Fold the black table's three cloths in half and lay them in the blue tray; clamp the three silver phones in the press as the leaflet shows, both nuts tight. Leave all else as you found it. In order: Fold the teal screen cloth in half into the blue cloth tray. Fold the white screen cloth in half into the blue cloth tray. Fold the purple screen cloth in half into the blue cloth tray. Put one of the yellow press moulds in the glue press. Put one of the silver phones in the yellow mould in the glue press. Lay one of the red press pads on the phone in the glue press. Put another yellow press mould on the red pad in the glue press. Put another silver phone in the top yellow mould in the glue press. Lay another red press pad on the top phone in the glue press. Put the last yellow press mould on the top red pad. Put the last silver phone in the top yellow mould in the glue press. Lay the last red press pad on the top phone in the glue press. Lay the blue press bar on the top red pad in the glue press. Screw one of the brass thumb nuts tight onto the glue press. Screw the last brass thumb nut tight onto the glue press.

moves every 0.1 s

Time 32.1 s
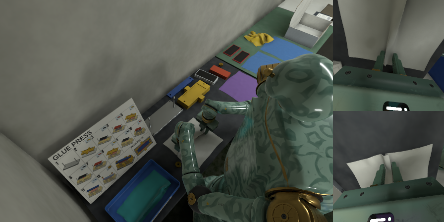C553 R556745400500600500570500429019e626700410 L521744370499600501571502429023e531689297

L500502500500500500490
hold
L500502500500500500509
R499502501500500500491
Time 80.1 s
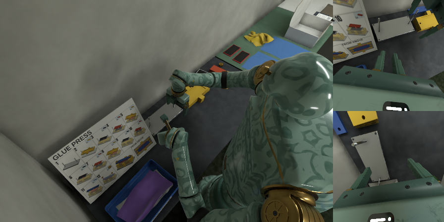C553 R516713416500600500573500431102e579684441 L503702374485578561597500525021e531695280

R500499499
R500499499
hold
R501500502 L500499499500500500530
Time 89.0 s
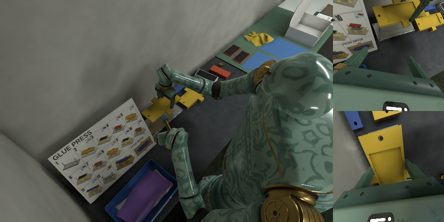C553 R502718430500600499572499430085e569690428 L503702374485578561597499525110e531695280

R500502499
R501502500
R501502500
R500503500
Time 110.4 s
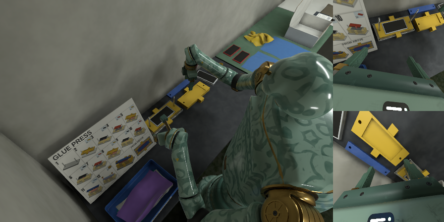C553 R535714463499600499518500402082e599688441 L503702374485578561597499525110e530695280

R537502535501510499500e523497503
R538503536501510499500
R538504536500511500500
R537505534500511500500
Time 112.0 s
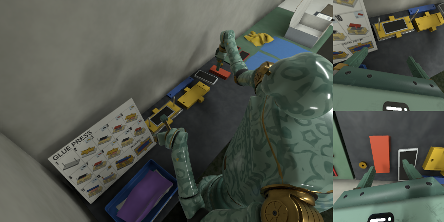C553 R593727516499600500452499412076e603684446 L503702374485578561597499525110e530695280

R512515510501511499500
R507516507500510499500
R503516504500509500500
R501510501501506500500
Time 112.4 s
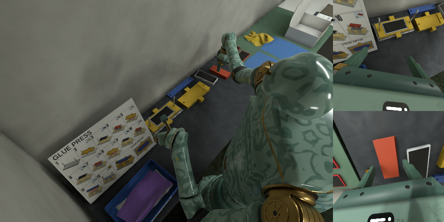C553 R597734520499600500438499421076e599681448 L503702374485578561597499525110e530695280

hold
hold
hold
hold
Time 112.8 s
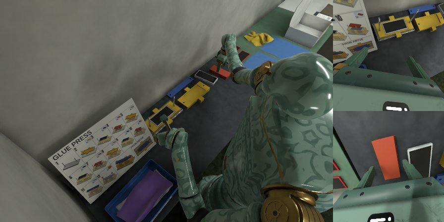C553 R597734520500600500437500422076e599682447 L503702374485578561597499525110e530695280

R500501500
hold
hold
hold
R501504500
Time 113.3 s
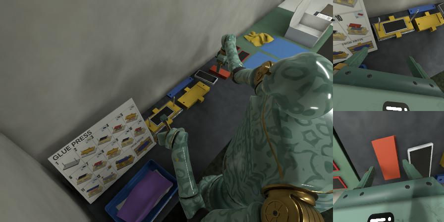C553 R597735520500600500437500422076e599682447 L503702374485578561597499525110e530695280

R501508500
R500510500
R500512500
R500511500
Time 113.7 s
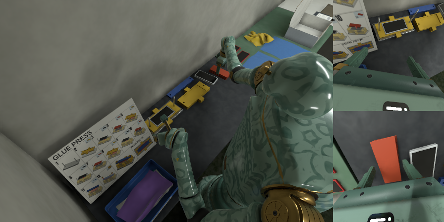C553 R597739520500600500437500422076e597682447 L503702374485578561597499525110e530695280

R500508500
R500505499
hold
hold
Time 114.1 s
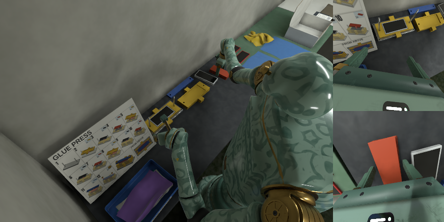C553 R597742520500600500437500422076e597682447 L503702374485578561597499525110e530695280

R501499500500500500465
hold
R500499500
hold
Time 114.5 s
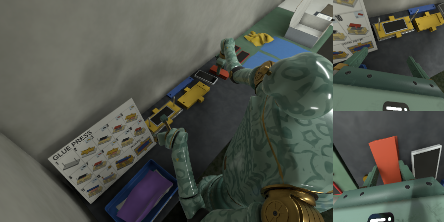C553 R597742520500600500437500422055e597682448 L503702373485578561597499525110e530695280

hold
hold
R500491500
R500483500
R501480500
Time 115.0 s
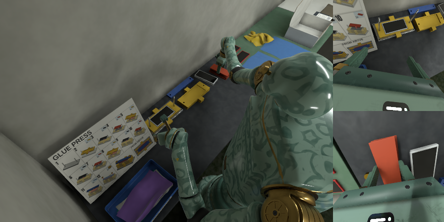C553 R597738520500600501437500422055e597682447 L503702374485578561597499525110e530695280

R501481500e508498502
R500488500
hold
hold
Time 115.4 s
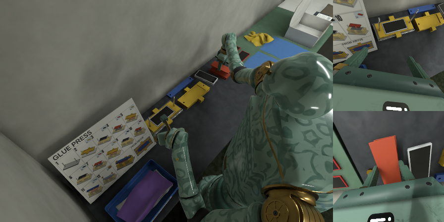C553 R597733520500600500437500422055e599682448 L503702374485578561597499525110e531695280

R498493497500496500500
R496487495500491500500
R492486491500489500500
R487487487499489500500
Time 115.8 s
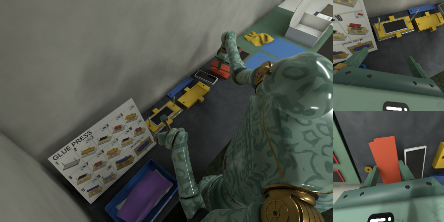C553 R595729518500600501446501416055e601683446 L503702374485578561597499525110e531695280

R483488484499489500500
R480488481500490500500
R476489477500490500500
R473489474499489501500e512506493
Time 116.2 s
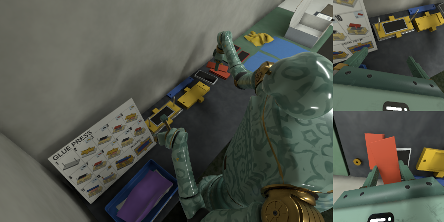C553 R586724510501600501460501408055e604687442 L503702374485578561597499525110e531695280

R471490472499489501500
R469491470499490500500
R467491468499490500500
R465492467499489501500
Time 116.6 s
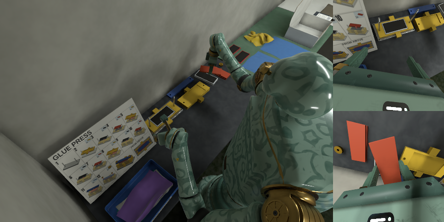C553 R572720497501600501476501403055e608690439 L503702374485578561597499525110e531695280

R464492466499489501500
R464493465499490500500
R463493464499490500500
R462493463499489501500
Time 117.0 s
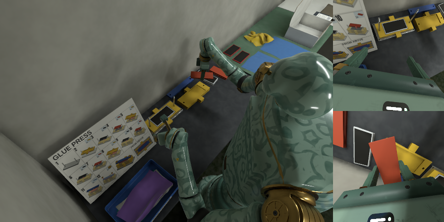C553 R556717482501600500492500400055e606690439 L503702374485578561597500525110e531695280

R462494463500489501500
R462495464500489501500
R463495465499490501500
R463495465499490501500
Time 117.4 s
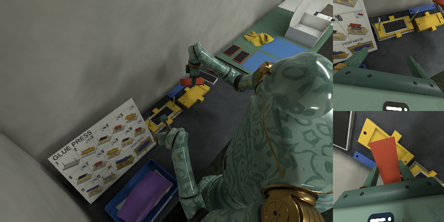C553 R539715466500600500509500400055e600689440 L503702374485578561597500525110e531695280

R464496466500490501500
R465497466500489501500
R467498467500489500500
R468498469499490500500
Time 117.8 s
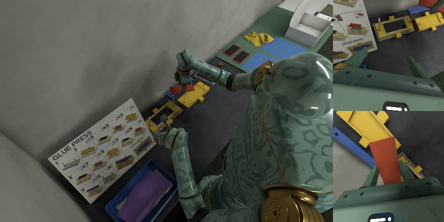C553 R524714451501600501525500403055e589688440 L503702374485578561597500525110e531695280

R469499471499490501500
R471500472500490501500
R473500474500490501500
R475501476500489501500
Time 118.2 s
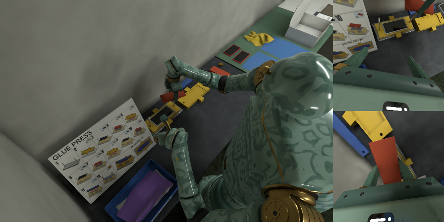C553 R511714439501600500540500408055e577688436 L503702374485578561597500525110e531695280

R478502478500489501500
R481503480500490501500e483499490
R483504483500489500500e485499491
R485505485500489500500e487501489
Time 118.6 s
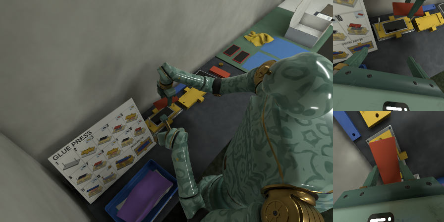C553 R502716430501600500555499417055e568687431 L503702374485578561597500525110e531695280

R488506487500490501500
R491506489500490501500
R494507492500489500500
R496509496500490500500
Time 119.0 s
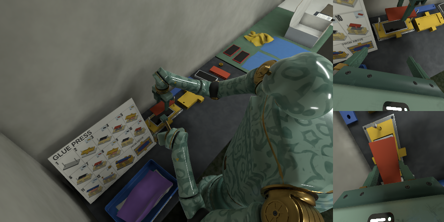C553 R497719425500600500568499427055e565689427 L503702374485578561597499525110e531695280

R498511498
R499514499
R500517499
R500519499
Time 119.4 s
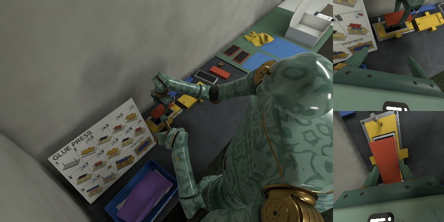C553 R496726425500600499571499430055e565692422 L503702374485578561597499525110e531695280

R500520499
R500520499
R500518499501499501500
R500514499
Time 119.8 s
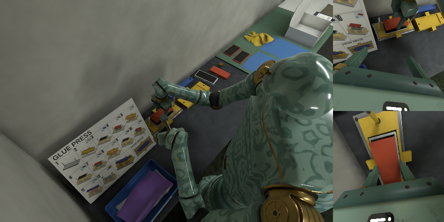C553 R496735424500600500572500430055e566695415 L503702374485578561597499525110e531695280

R500507499e499504490
R500501500
hold
hold
hold
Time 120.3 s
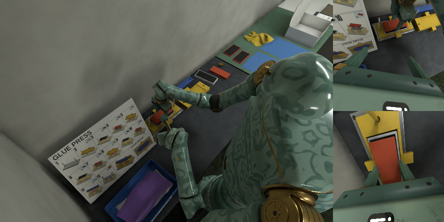C553 R496737424500600500572500430055e566696413 L503702374485578561597499525110e530695280

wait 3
R501501500
R502503500
R502504500
R501504500
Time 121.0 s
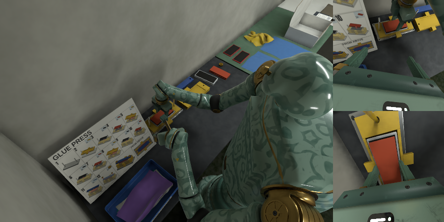C553 R496738424499600500572500430055e566697412 L503702374485578561597499525110e530695280

hold
hold
hold
R501500500500500500520
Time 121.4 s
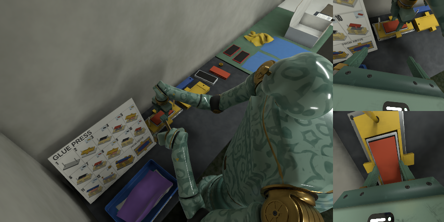C553 R496739424500600500572500430055e567697412 L503702374485578561597499525110e530695280

hold
R500499500
hold
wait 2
R501494500
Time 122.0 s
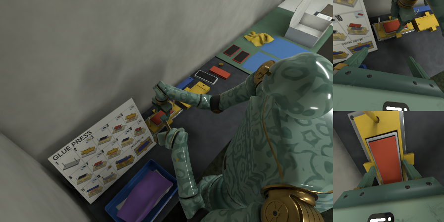C553 R496739424500600500572500430075e566697412 L503702374485578561597499525110e530695280

R501483500
R501475501
R501472501
R501479500
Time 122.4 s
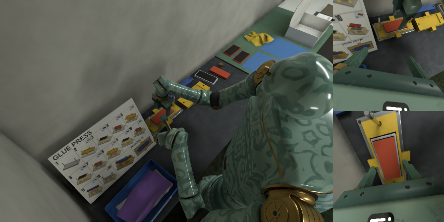C553 R497729425499600500572501430075e566694417 L503702374485578561597499525110e530695280

R501490500
hold
hold
R500500500
hold
